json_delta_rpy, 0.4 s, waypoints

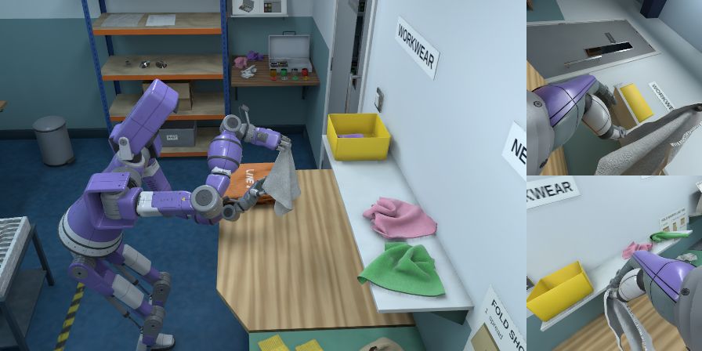R 662 14 1287, 68 49 -55, 65 -74 15, 0, tips 13 40 125, 22 50 126, 6 53 127, -13 47 122. L 615 111 1025, 75 -41 52, -35 -91 -21, 50, tips 15 -14 124, 21 -79 126, 4 -80 125, -13 -80 122. Base. Camera 504 -1472 2141, 4 83 -56, 100 -4 1

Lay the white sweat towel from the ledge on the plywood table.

{"right": {"position": {"x": 0.0, "y": 3.5, "z": -2.4}, "rotation": {"roll": 0.0, "pitch": 0.0, "yaw": -2.1}, "thumb": {"thumb_x": 8.4, "thumb_y": 43.2, "thumb_z": -25.2}, "index": {"index_x": -3.7, "index_y": -25.5, "index_z": -14.3}, "middle": {"middle_x": -1.1, "middle_y": -15.6, "middle_z": -8.5}, "ring": {"ring_x": 0.0, "ring_y": 0.7, "ring_z": 0.0}}, "left": {"position": {"x": 11.4, "y": -16.5, "z": -15.7}, "rotation": {"roll": -5.4, "pitch": -1.5, "yaw": 0.7}, "grip": 0.53, "thumb": {"thumb_x": 0.0, "thumb_y": 0.1, "thumb_z": 0.0}, "index": {"index_x": 0.0, "index_y": 0.1, "index_z": 0.0}, "middle": {"middle_x": 0.0, "middle_y": -0.2, "middle_z": -0.1}, "ring": {"ring_x": 0.0, "ring_y": -0.2, "ring_z": 0.0}}, "base": {"forward": 0.1, "left": 0.0, "turn_left": 0.0}}
